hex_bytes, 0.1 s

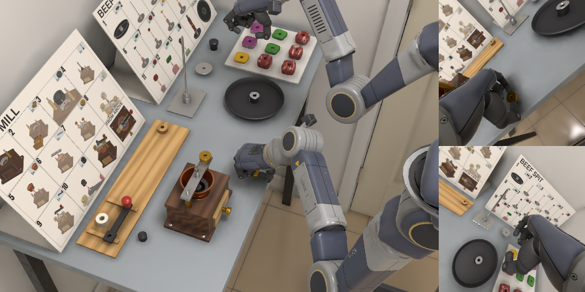R 63 915 1100, 0 100 0, -93 0 38, 22, tips 16 21 106, 17 73 108, 6 44 74, -10 40 66, -21 39 59. L 75 1125 835, 0 100 0, 85 0 -53, 12, tips 17 -28 107, 17 -64 108, 6 -45 63, -10 -43 56, -22 -41 51. Base. Camera 1127, -1 77 64, 100 1 0

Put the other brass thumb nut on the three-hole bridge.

800800800800800800C378008008008008008008008008008008008008008008008008027AD800800800FFF800800800800800800800800800800800800800800800800800800
